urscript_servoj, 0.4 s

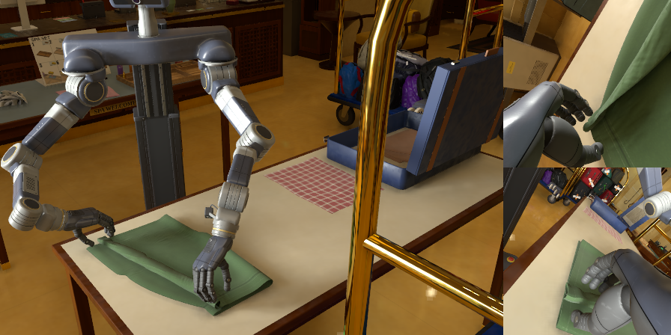R joints 61 52 -82 69 107 -101 -105, 384 -215 40, -15 33 -93, -39 84 36, 40, tips 15 19 124, 21 74 125, 4 74 126, -13 75 121, -27 76 110. L joints 9 66 -63 34 69 -47 -58, 717 81 41, 29 20 -94, -43 90 6, 40, tips 15 -19 124, 21 -74 125, 4 -74 125, -13 -75 122, -28 -77 109. Torso joints 583. Base. Camera 1728 -45 866, -88 19 -43, 22 97 -2
servoj([1.0671, 0.9055, -1.4244, 1.2040, 1.8722, -1.7677, -1.8377]) # right
rq_move(148) # right
set_thumb([0.015, 0.019, 0.124]) # right
set_index([0.021, 0.074, 0.125]) # right
set_middle([0.004, 0.074, 0.126]) # right
set_ring([-0.013, 0.075, 0.121]) # right
set_little([-0.027, 0.076, 0.110]) # right
servoj([0.1605, 1.1438, -1.0966, 0.5922, 1.2085, -0.8206, -1.0081]) # left
rq_move(148) # left
set_thumb([0.015, -0.019, 0.124]) # left
set_index([0.021, -0.074, 0.125]) # left
set_middle([0.004, -0.074, 0.125]) # left
set_ring([-0.013, -0.075, 0.122]) # left
set_little([-0.028, -0.077, 0.109]) # left
set_torso([0.583])
set_base([0.000, 0.000, 0.0000])

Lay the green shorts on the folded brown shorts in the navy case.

servoj([1.0761, 0.9264, -1.4279, 1.2418, 1.8374, -1.7505, -1.8134]) # right
set_middle([0.004, 0.074, 0.125]) # right
set_ring([-0.012, 0.075, 0.122]) # right
set_little([-0.028, 0.076, 0.110]) # right
servoj([0.1663, 1.1230, -1.0834, 0.6120, 1.2125, -0.7752, -1.0258]) # left
rq_move(149) # left
set_index([0.021, -0.075, 0.125]) # left
set_ring([-0.012, -0.075, 0.122]) # left
set_little([-0.027, -0.076, 0.109]) # left
